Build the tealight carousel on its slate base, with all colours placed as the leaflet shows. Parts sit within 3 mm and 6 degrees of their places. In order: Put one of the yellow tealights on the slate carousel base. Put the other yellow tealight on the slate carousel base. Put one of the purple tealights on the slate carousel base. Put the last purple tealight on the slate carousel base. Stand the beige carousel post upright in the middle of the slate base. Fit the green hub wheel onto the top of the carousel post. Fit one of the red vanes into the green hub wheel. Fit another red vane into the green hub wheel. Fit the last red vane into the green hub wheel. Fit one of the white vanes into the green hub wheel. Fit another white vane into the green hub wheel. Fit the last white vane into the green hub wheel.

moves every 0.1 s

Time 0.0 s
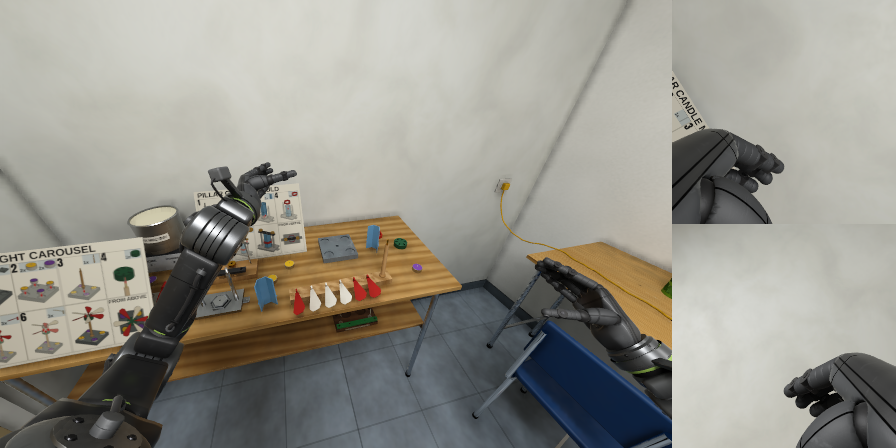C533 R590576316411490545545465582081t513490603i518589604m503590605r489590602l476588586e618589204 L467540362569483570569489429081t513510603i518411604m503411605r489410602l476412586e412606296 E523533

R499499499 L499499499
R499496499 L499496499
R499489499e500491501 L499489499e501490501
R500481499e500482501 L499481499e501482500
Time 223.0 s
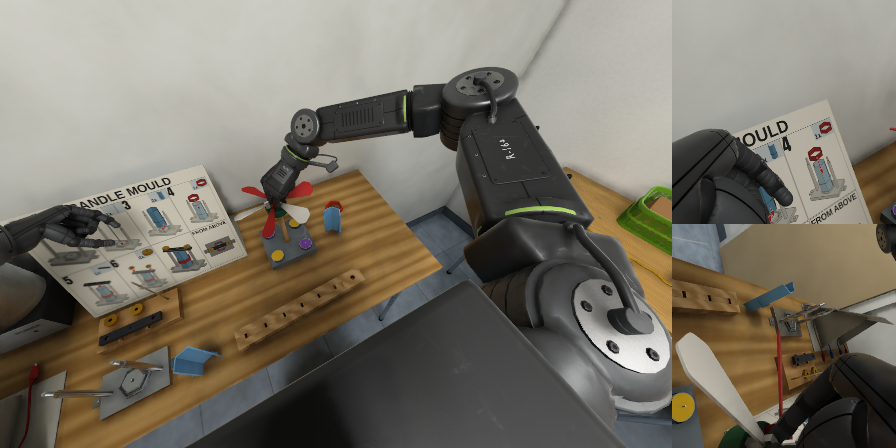C554 R461607345471594520445501417000t513533604i514546606m505537555r492535549l482534544e551543334 L388589308553582521527507404016t513481605i513440606m505464562r491467556l482467550e375570203 E473554

hold
R501499499500501500500
R501500499500502500500
R501500499500503500500
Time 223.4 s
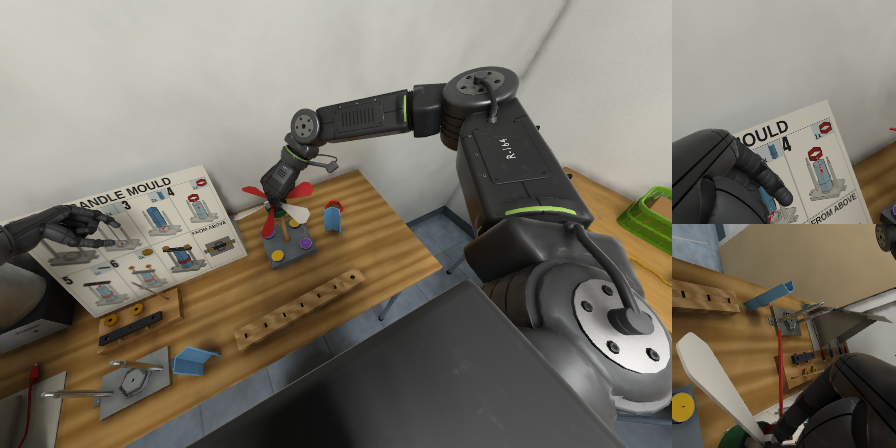C554 R461607345472594520444501417000t513533604i514546606m505537555r492535549l482534544e551543334 L388589308553582521527507404016t513481605i513440606m505464562r491467556l482467550e375570203 E473554

hold
Rt500504499i500496499
Rt501500500i500499500
Rt500499500i500501500
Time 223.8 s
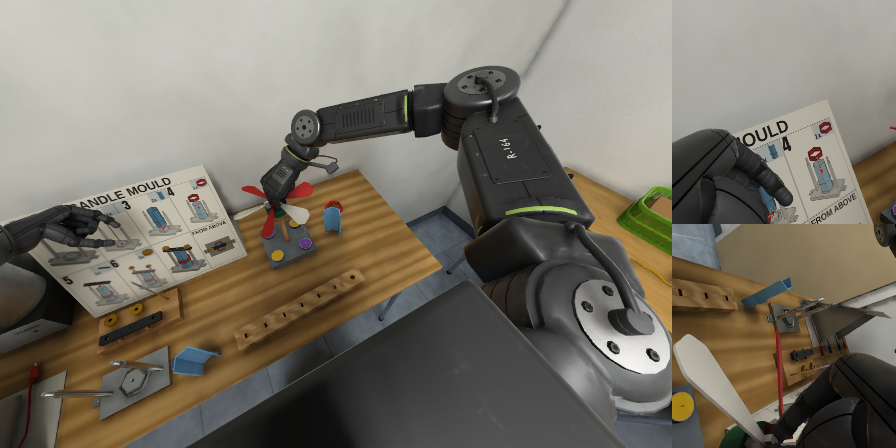C554 R461607345472594521442501418000t512532605i513547606m505537555r492535549l482534544e552542334 L388589308553582521527507404016t513481605i513440606m505464562r491467556l482467550e375570203 E473554

Rt500498500i500501500
Rt500498500i500502500
Rt500497500i500503500
Rt500496500i499504500m500500502r500500502l500500501
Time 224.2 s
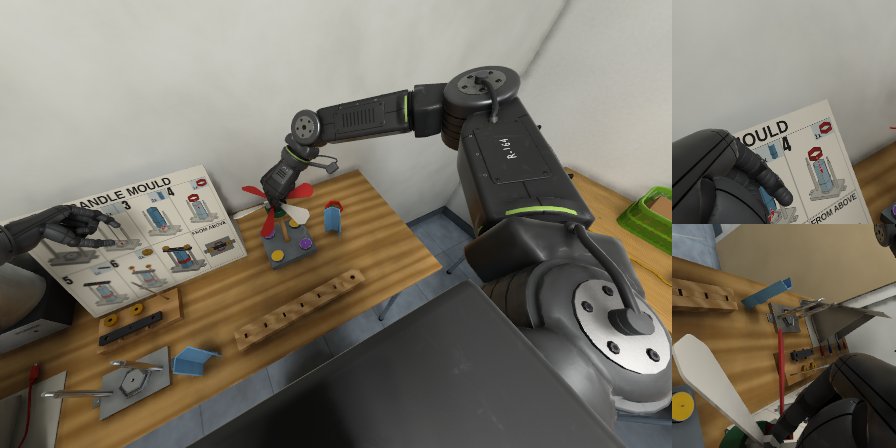C554 R461607345472594521442501418000t512530605i513548606m505537555r492535549l482534544e552542334 L388589308553582521527507404016t513481605i513440606m505464562r491467556l482467550e375570203 E473554

Rt500497500m500500504r500500503l501498502
Rr500500503l500499504
Rm500501503r500500503
Rm500500502
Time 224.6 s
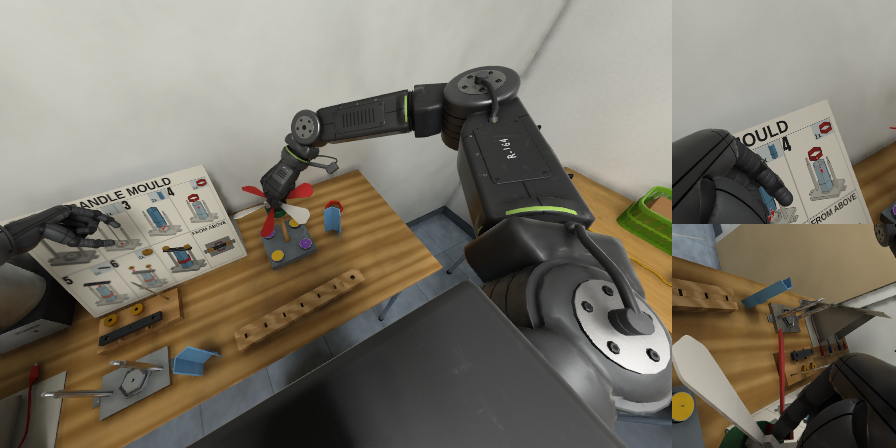C554 R461607345472594521443501418005t512527605i513552606m505537559r492534553l482533548e552542334 L388589308553582521527507404016t513481605i513440606m505464562r491467556l482467550e375570203 E473554

Rm500500502r500500502l500500501
Rl501500501
Rm500500502r500500501l501500501
Rl500500501
Rr500499501l500500501
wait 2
R501496499
R502492499
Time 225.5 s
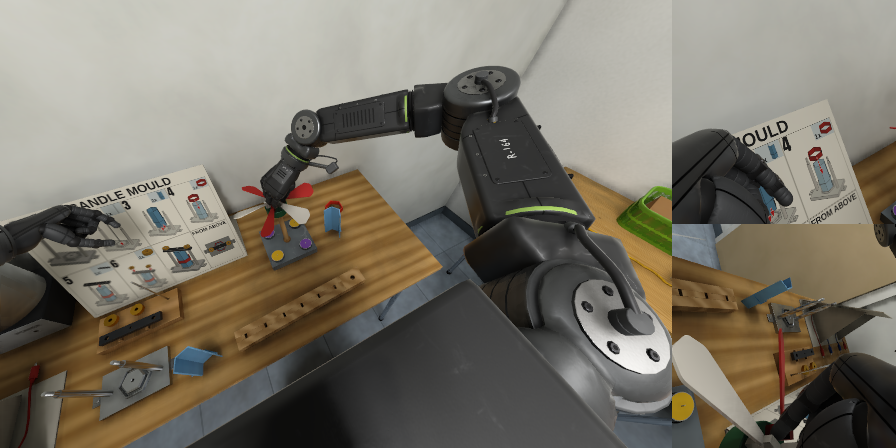C554 R461607345472594521443501418005t512527605i513552606m505537562r492534555l482533550e552542334 L388589308553582521527507404016t513481605i513440606m505464562r491467556l482467550e375570203 E473554

R503483498
R507475498501500501500t500499500i500501500
R521469496501498504500t500493500i500507500
R539466495501495507500t500488500i500512500e545492489
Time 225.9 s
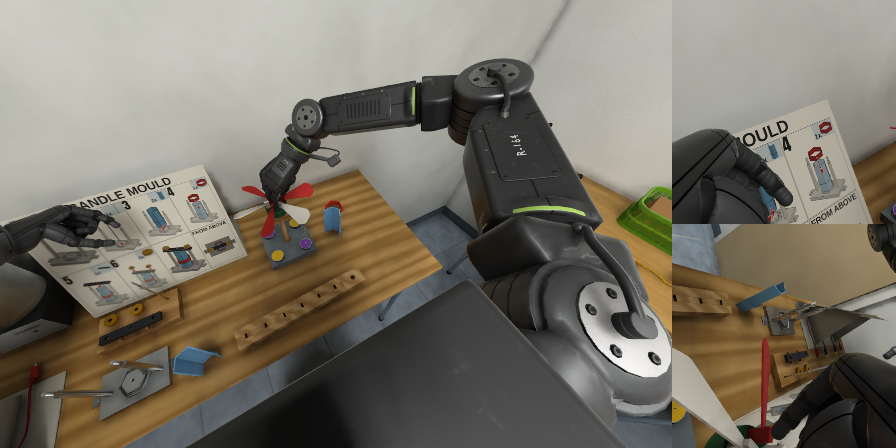C554 R463600344471593522443501418007t512525605i513553606m505537562r492534555l482533550e555540333 L388589308554582521527507404016t513481605i513440606m505464562r491467556l482467550e376570203 E473554

R556470494501492512500t500484500i500517500e561501483
R567474494502489516500t500482500i500518500e572510475
R573480493502488519500t500482499i500518499e574518468
R574485493502487520500
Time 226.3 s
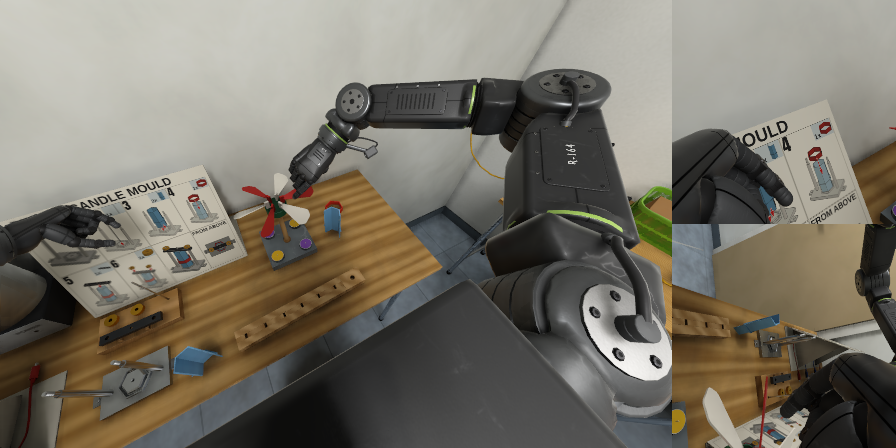C554 R482591343454587520452495413038t512505605i513575606m505537562r492534555l482533550e577541326 L388589308554582521527507404016t513481605i513440606m505464562r491467556l482467550e375570203 E473554

R571488493502488519500
R565490493501489517500t500497500
R550493495501492512500
R535496496
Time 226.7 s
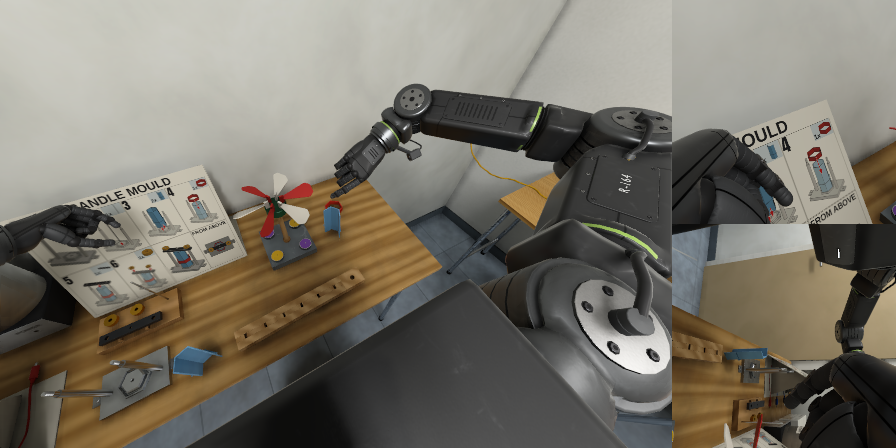C554 R502587341436575515464488407048t512498604i513581605m505537562r492534555l482533550e595547313 L388589308553582521527507404016t513481605i513440606m505464562r491467556l482467550e375570203 E473554

R519498498500497502500
hold
hold
hold
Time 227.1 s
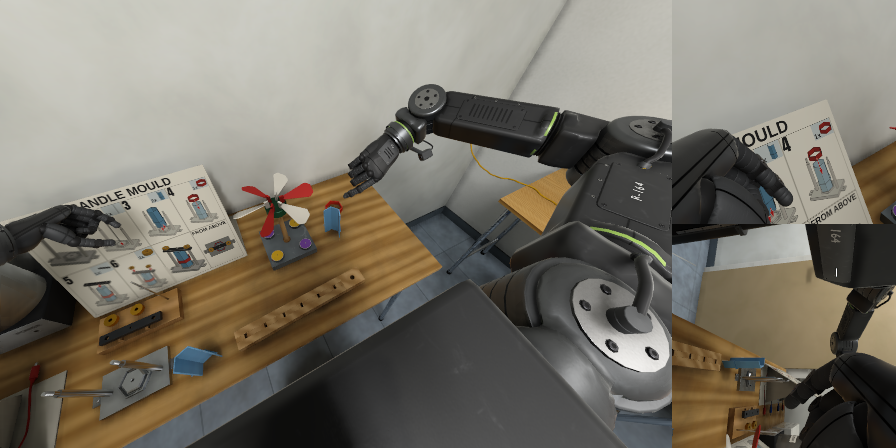C554 R507586340434574514467488406048t512498604i513581605m505537562r492534555l482533550e598548311 L388589308553582521527507404016t513481605i513440606m505464562r491467556l482467550e375570203 E473554

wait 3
R500500498
R499500498
hold
hold
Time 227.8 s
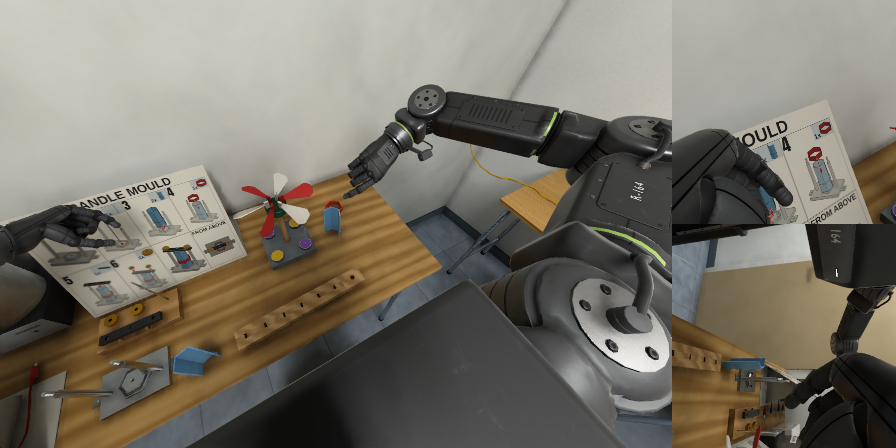C554 R507586340434574513467488406048t512498604i513581605m505537562r492534555l482533550e598548311 L388589308553582521527507404016t513481605i513440606m505464562r491467556l482467550e375570203 E473554

R500499499
hold
hold
hold
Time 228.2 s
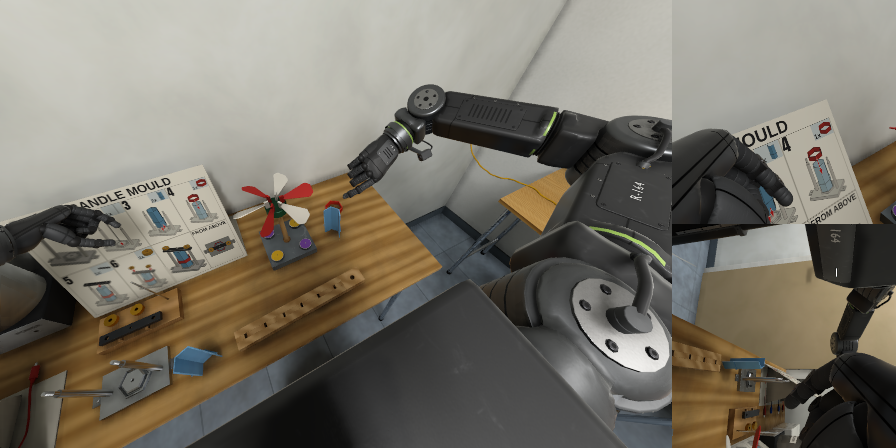C554 R507586340434574513467488406048t512498604i513581605m505537562r492534555l482533550e598548311 L388589308553582521527507404016t513481605i513440606m505464562r491467556l482467550e375570203 E473554

hold
hold
hold
hold
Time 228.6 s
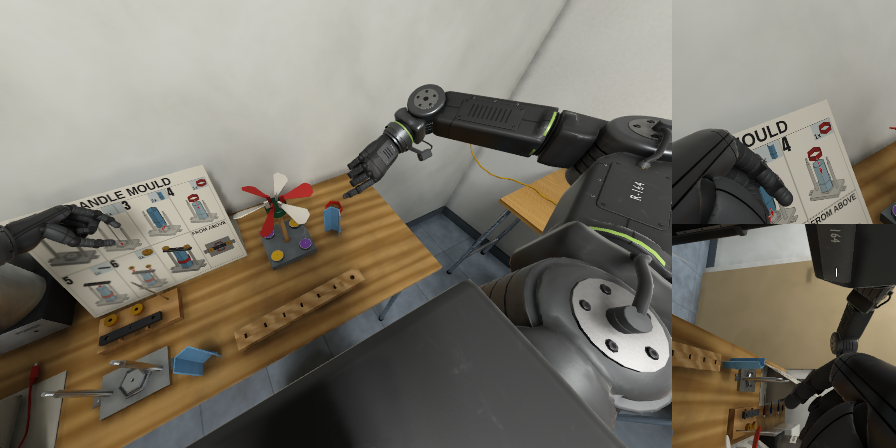C554 R507586340434574513467488406048t512498604i513581605m505537562r492534555l482533550e598548311 L388589308553582521527507404016t513481605i513440606m505464562r491467556l482467550e375570203 E473554

done
